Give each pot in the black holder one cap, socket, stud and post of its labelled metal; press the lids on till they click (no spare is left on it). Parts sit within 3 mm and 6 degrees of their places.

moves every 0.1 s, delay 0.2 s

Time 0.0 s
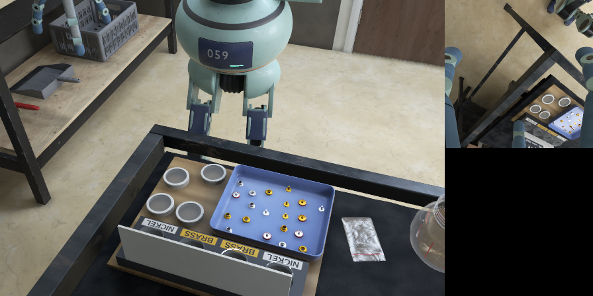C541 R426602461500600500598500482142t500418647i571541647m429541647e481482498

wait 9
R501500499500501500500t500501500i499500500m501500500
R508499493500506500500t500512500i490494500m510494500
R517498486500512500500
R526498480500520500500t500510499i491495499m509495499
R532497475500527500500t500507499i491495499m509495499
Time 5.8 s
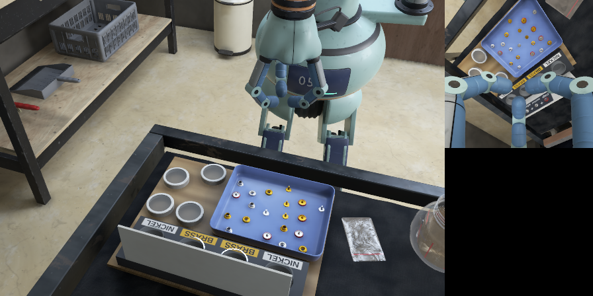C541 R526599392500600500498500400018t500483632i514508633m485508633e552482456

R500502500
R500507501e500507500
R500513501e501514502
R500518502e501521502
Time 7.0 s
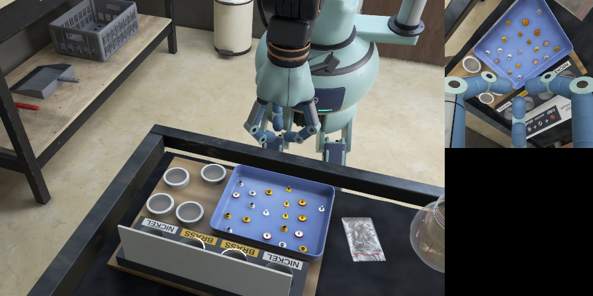C541 R526619392500600500498500400018t500483632i514508633m485508633e552502456

R500520500e500520499
R500520500e500519500
R500519500e500519500
R500520500e500520499
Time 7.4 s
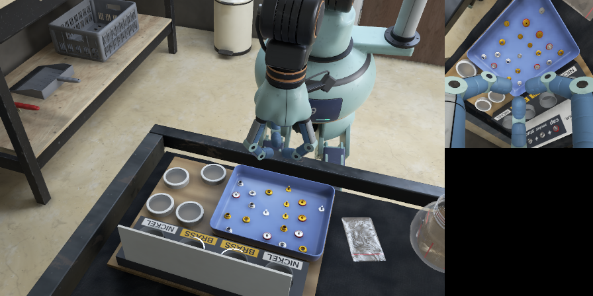C541 R526628392500600500498500400018t500483632i514508633m485508633e552511456

R500521499e500520499
R500521499e501520499
R500519500e501519500
R500515500e502518502
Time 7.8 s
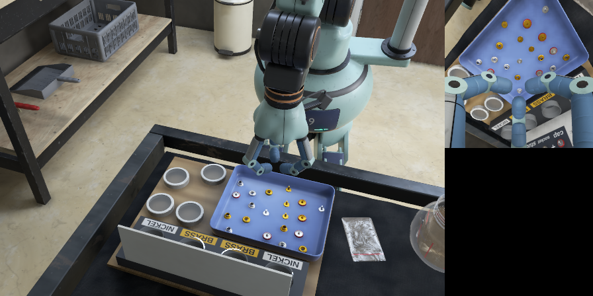C541 R526637392500600500498500400018t500483632i514508633m485508633e552520455

R500510500e502515504
hold
hold
hold
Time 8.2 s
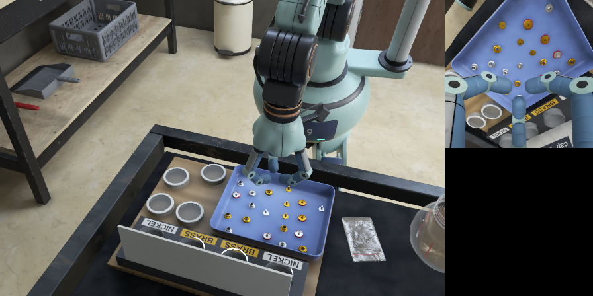C541 R526641392500600500498500400018t500483632i514508633m485508633e553526457

hold
hold
R497502498500501500500t500503500i498499500m502499500
R494504496500503500500t500504498i495497497m505497497
R494513496500510500500t500503500i498499500m502499500
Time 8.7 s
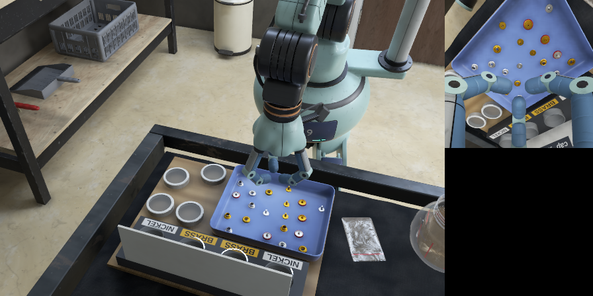C541 R526641392500600500498500400018t500483632i514508633m485508633e553526456

R496523498500518500500t500504498i494496496m506496496
R498528499500520500500t500499501i501500501m499500501
R499527499499519500500t500499501
R500521500499513500500i503502502
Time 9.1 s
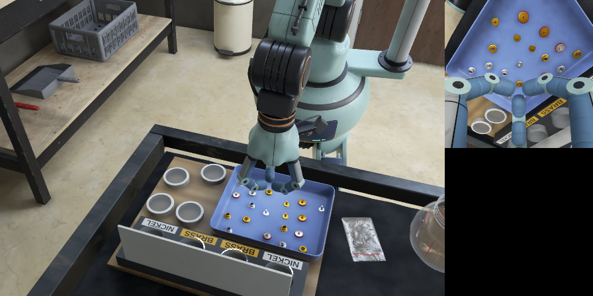C541 R524648391500600500479500402007t500487631i510506631m490506631e550529451

R500514500500506500500m499501501
R500507500500503500500
R500502500
hold
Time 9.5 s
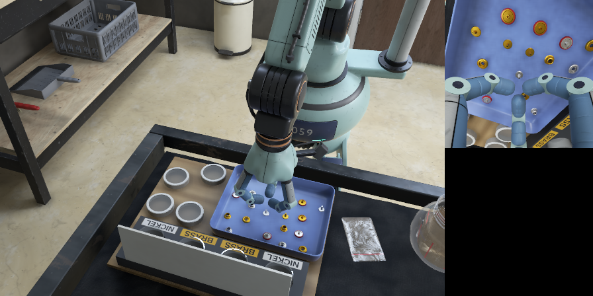C541 R523656390500600500463500407012t500486632i512507632m488507632e549532447

hold
R500506500
R500512500500499500500
R500514500
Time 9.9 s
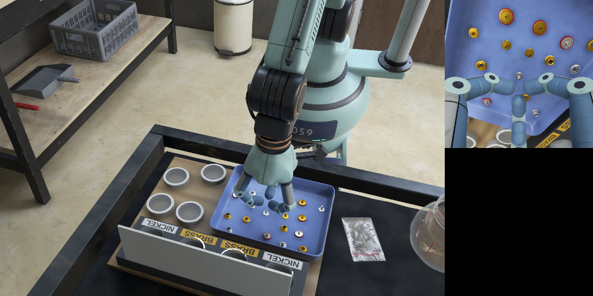C541 R523657391500600500463500407012t500486632i512507632m488507632e548532447

R500513500
R500511500
R500508500
hold
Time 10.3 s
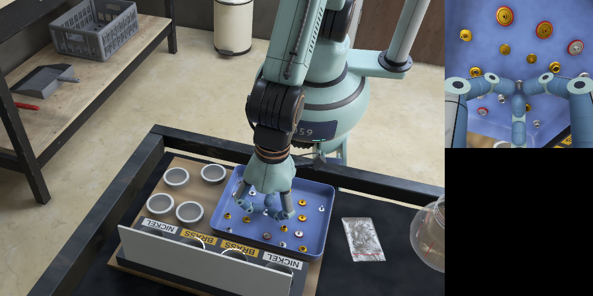C541 R523663391500600500464500407012t500486632i512507632m488507632e547535444

R500501500
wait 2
Rt500505500i496498500m504498500
hold
Rt500505500i496498500m504498500
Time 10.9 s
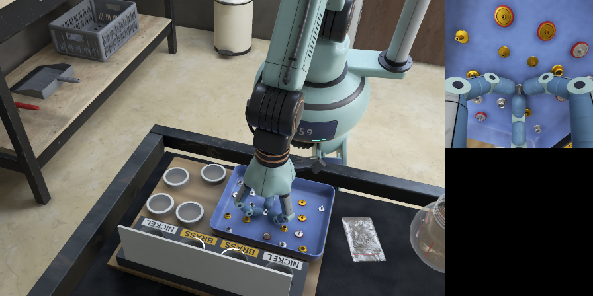C541 R524664391500600500464500407010t500487633i512507632m489507633e547535443

Rt500501500i500499500m501500500
Rt500503497i495497496m505497496
Rt500507494i490494492m509494492
Rt500509493i487493489m512492489
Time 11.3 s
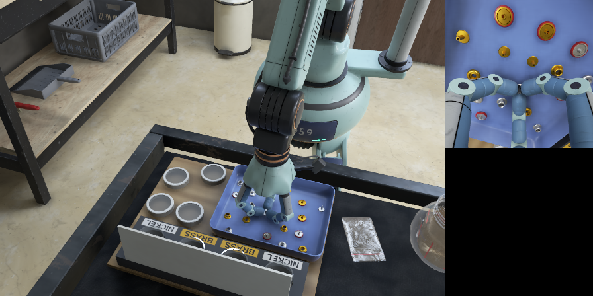C541 R523664391500600500464500407006t500490633i510506633m491506633e547535443

Ri490495492m510494492
Rt500507496i491496494
hold
Rm510494493
hold
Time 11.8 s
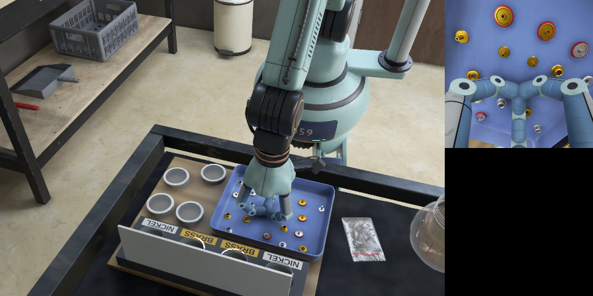C541 R523664391500600500464500407000t500493631i506503630m493504630e547535443

hold
R500494499
R498487499
R493481498500499500500
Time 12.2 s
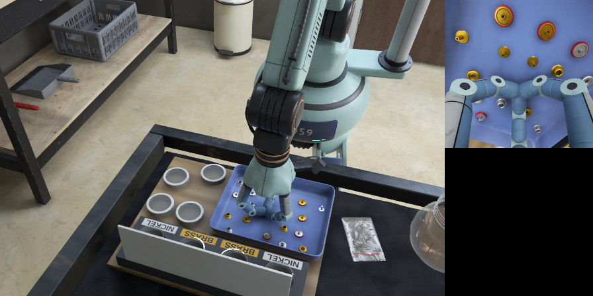C541 R524664391500600500464500407000t500493631i506503630m494504631e547535444

R486478495
R474480490500498500500
R462485485500497500500
R452493482501496500500
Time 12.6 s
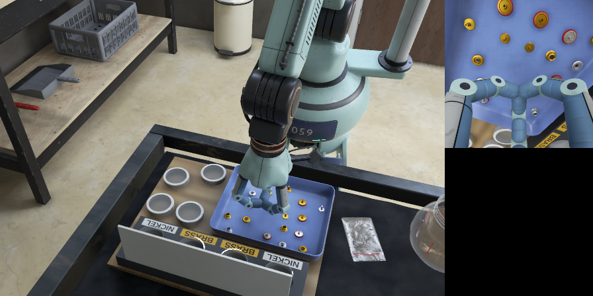C541 R519655389500600500465500406000t500493631i506503630m494504631e546533446

R448498480500496500500
R447500480500496500500
R449500481500496501500
R453500482500496501500
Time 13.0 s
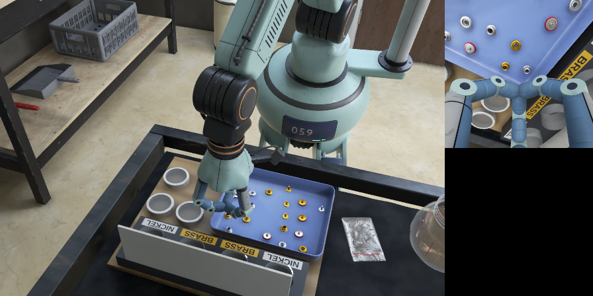C541 R498652381501600500470500405000t500493631i506503630m494504631e536542440

R459500484499497501500
R467502487499498501500
R473502490
R480503493500499501500
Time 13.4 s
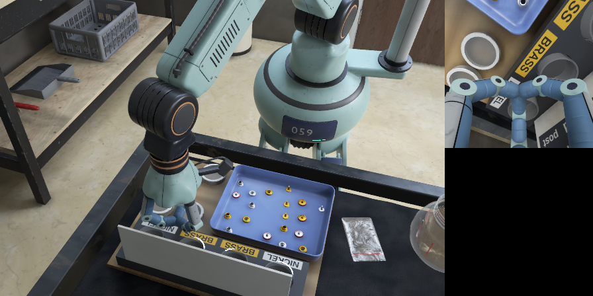C541 R478652373501600500475500403000t500493631i506503630m494504631e526553435

R487504495
R494503497
hold
hold
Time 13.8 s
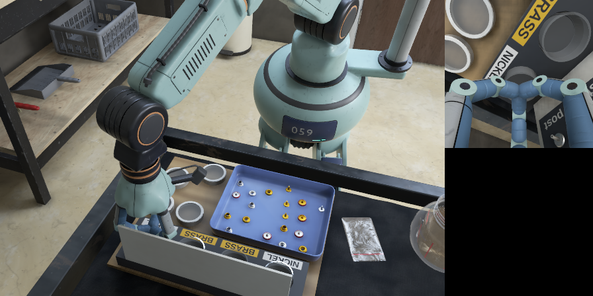C541 R470654371500600500476500403000t500493631i506503630m494504631e522558433

hold
R500499500t500503497i495498497m505497496
Rt500500499i499500500m501500500
R500499500t500498500i502501500m498501500
R501498501t500496500i504502500m496502500
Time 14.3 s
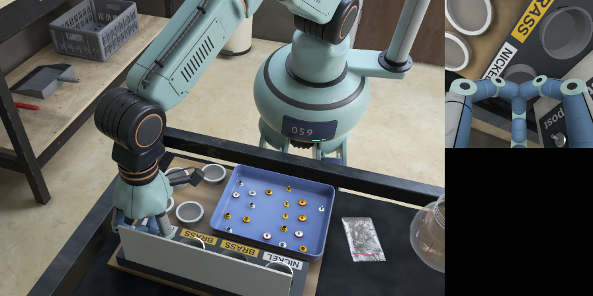C541 R470654370500600500476500403000t500492631i506503630m494504631e522558433

R508497503
R516497505500501500500
R527498508500504499500t500498501i502501501m498501501
R537499510500507499500t500498501
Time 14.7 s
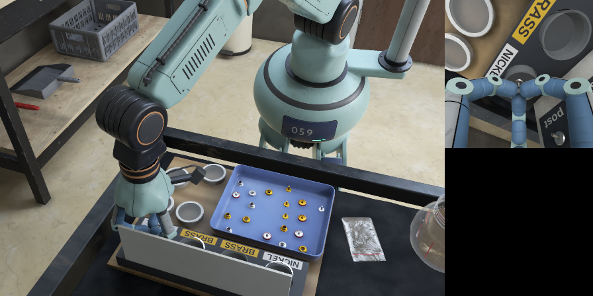C541 R473653371500600500476500403006t500488631i510505631m490506631e524554434

R548499513500510500500i502501501
R556500516500512500500m499501501
R560500518500514500500i501501501
R561500518501515499500
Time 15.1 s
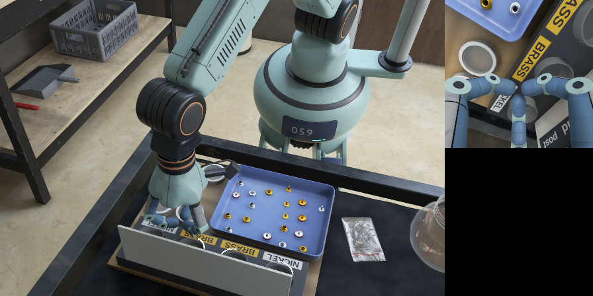C541 R490652376500600499465499406010t500487632i511506631m489506632e535543439

R561500518501515499500
R557501517500514499500
R548503514500510499500
R538505511500507499500
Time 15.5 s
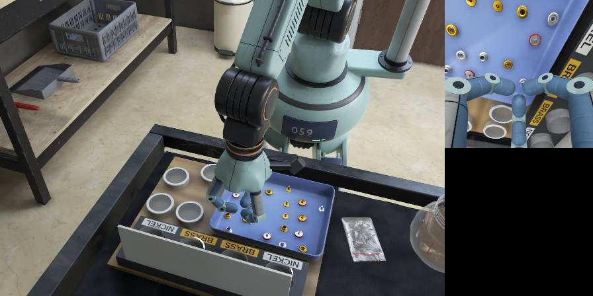C541 R517653384499600500445499417011t500486632i512507632m488507632e548533446

R526509507500505499500
R515510504
R506507502501501499500
R501502500
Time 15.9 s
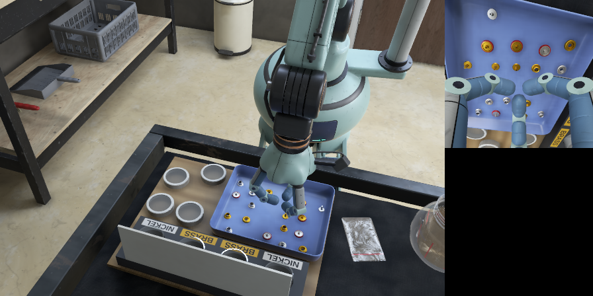C541 R532655388500600499437499423011t500486632i512507632m488507632e552531448

hold
hold
R500506500
R500512500
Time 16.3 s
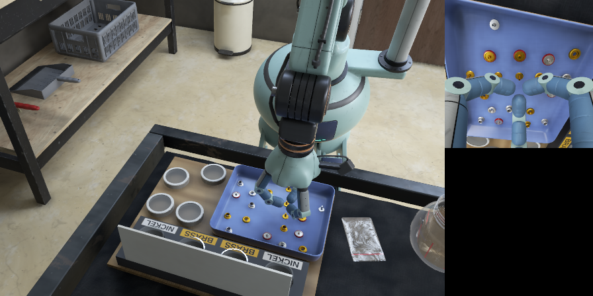C541 R533656388500600500436500423011t500486632i512507632m488507632e552531447

R500514499
R500513500
R500510500
R500507500
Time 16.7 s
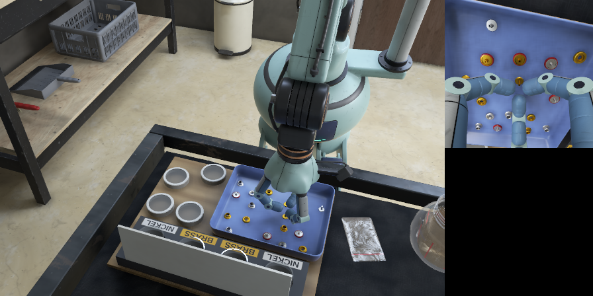C541 R533661388500600500436500423011t500486632i512507632m488507632e551534444

R500504500
hold
hold
Rt500505500i496498500m504497500
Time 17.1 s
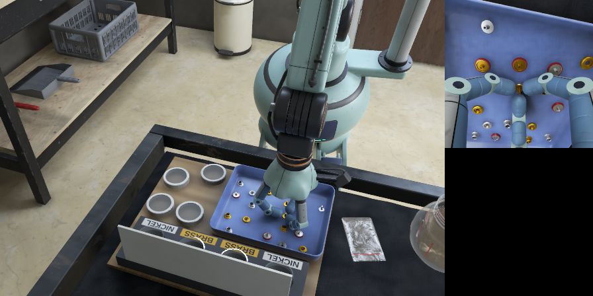C541 R533664388500600500436500423011t500486632i512507632m488507632e551535443

hold
Ri496498500m504497500
Rt500504500i496498500m504498500
Rt500504500i496498500m504498500
Rt500499500i499499499m501500499
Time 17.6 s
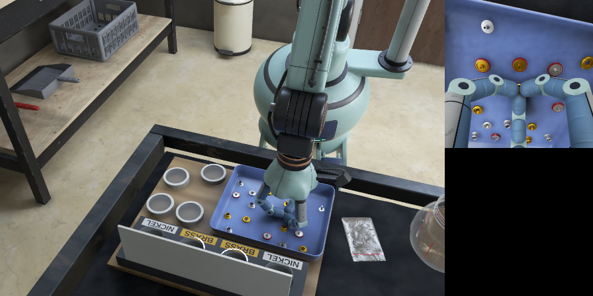C541 R533664388500600500436500423002t500491632i508505632m492504633e551535443

Rt500503497i495497495m505497495
Rt500506494i491494491m510495491
Rt500509493i489494490m512493490
Ri489494491
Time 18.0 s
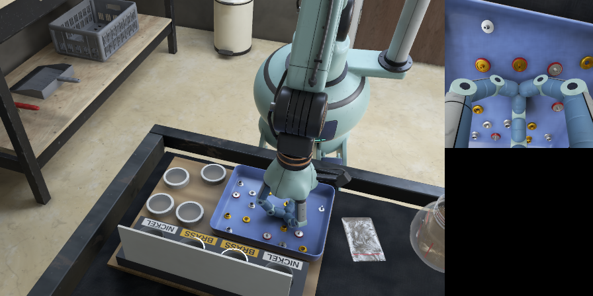C541 R533664388500600500436500423000t500492632i507504632m493504632e551535443

Rt500508495i490495493m510492492
hold
Rm510492491
R500499500t500508494i490495492
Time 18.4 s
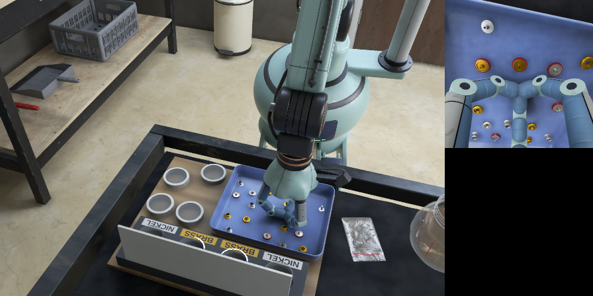C541 R533664388500600500436500423000t500493631i506503631m494504632e551535443

R499493499
R498486497500498500500
R493479492500496500500
R486476484500493500500
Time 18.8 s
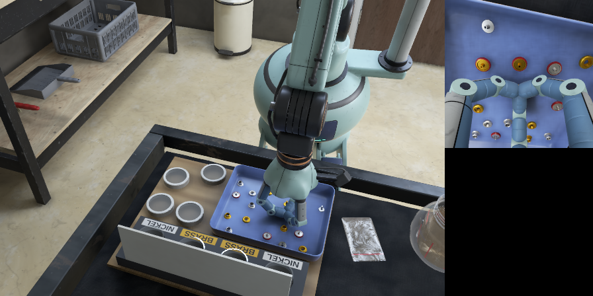C541 R533662388500600500437500423000t500493632i506503631m494504632e551534444

R476481471500489500500
R468489461500487500500
R465496458500486500500
R466499461500486501500m509491490
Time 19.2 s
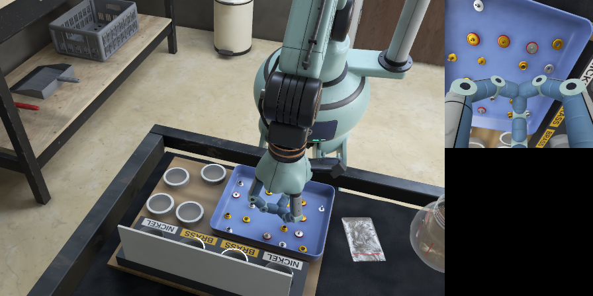C541 R524653378500600500448500415000t500493631i506503631m494504632e547537441

R471501466499489501500
R477502472499493500500
R484503480499496500500
R490504487500498501500
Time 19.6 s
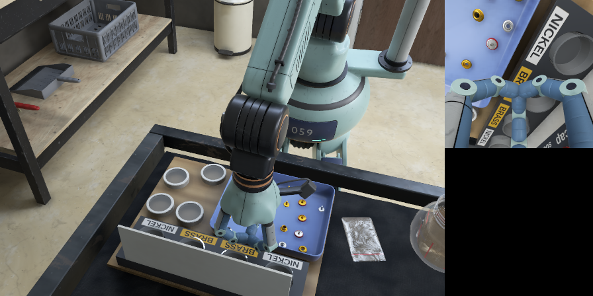C541 R511653362500600500464500407000t500493631i506503631m494503632e540548431

R495502494500499501500
hold
hold
hold
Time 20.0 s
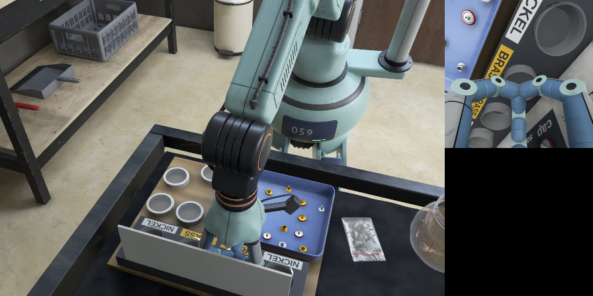C541 R507654357500600500467500406000t500493631i506503631m494503632e539552429

Rt500504498i495498497m505496496
R500499500t500500501i499500500m501500500
Rt500498500i502501500m498501500
R501498501t500496500i504502500m497502500
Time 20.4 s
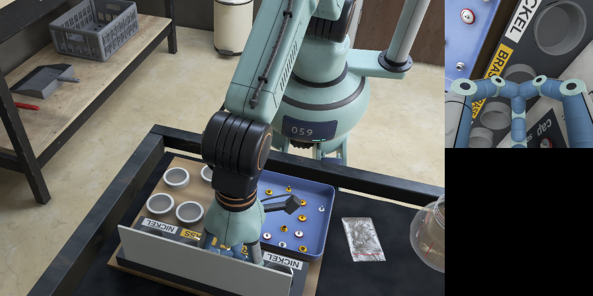C541 R507654357500600500467500406000t500493632i506503631m493503632e539552429

R506498505500501500500t500491499i508504499m492504499
R512497511500502500500t500491500i507504500m492504500
R519497519500507500500t500495500i505503501m495503500
R525499525500512500500t500499501
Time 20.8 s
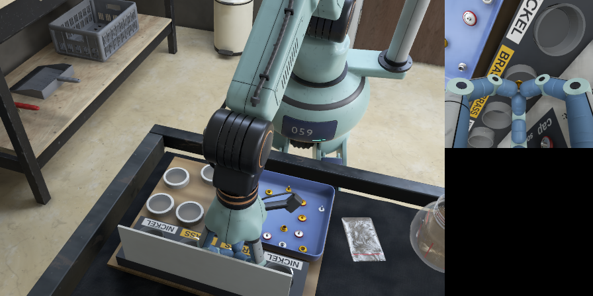C541 R508653359500600500466500406011t500485632i512506631m488507632e541549431

R532500531500517500500
R536501534500520499500
R533504531500517499500
R527507526501514499500
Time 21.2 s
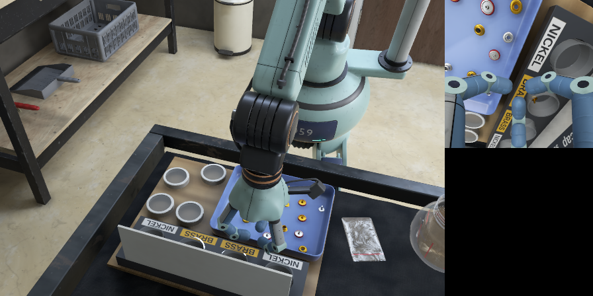C541 R521652371500600499447499415018t500483633i515508632m485509632e547538439

R517510517501509500500
R509511509500504500500
R504508504
hold
